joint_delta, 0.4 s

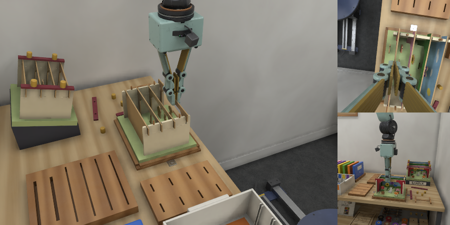R joints 36 46 113 0 20 54, 603 -415 143, 0 0 -100, 100 0 0, 2. Torso joints 237. Base. Camera 921 273 639, -32 -74 -59, -92 40 1

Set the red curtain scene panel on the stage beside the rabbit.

R500508500500492500498 B500500500
